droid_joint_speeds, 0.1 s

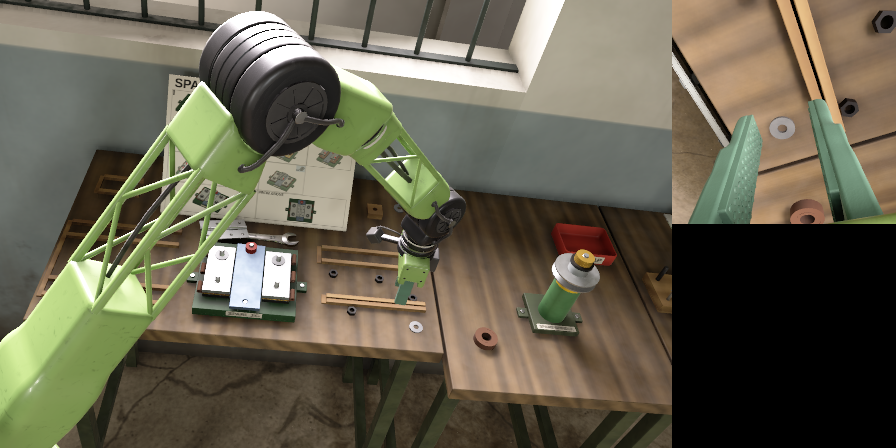R joints 14 33 105 0 43 -141, 796 -178 76, 0 0 -100, 80 60 0, 34. Torso joints 539. Base. Camera 17 -529 1003, 60 42 -68, 67 -73 15

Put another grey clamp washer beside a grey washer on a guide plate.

[0.15, 0.12, -0.25, -0.01, 0.14, -0.18, 0.67, 0.000, 0.000, 0.000, 0.00]
